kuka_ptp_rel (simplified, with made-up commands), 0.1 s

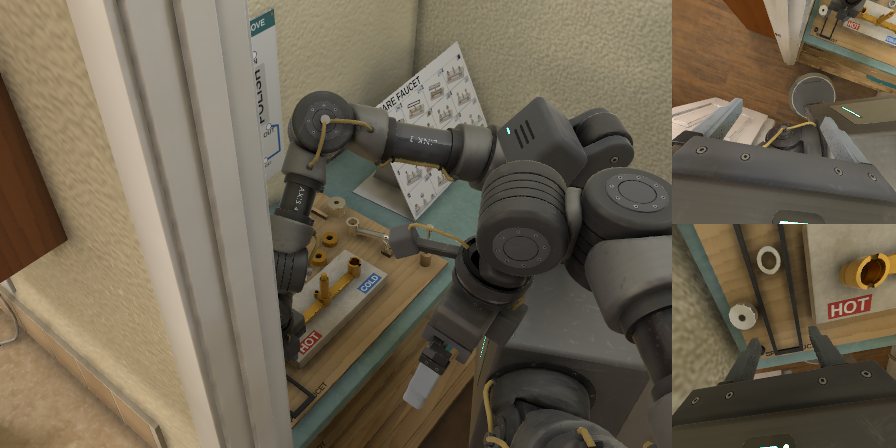R joints 107 -7 -129 96 -48 13 -141, 477 -7 80, 1 -1 -100, -45 -89 1, 67. L joints 14 143 67 131 -70 78 160, 196 244 553, 21 2 -98, -36 -93 -10, 110. Torso joints 754. Base. Camera 217 658 1129, 16 -70 -69, -98 -21 0

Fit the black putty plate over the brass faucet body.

R: PTP_REL {A1 -0.96, A2 -0.12, A3 -0.38, A4 -0.57, A5 0.38, A6 -0.58, A7 -0.32}
L: PTP_REL {A1 0.00, A2 0.02, A3 0.03, A4 -0.01, A5 0.04, A6 0.01, A7 0.06}
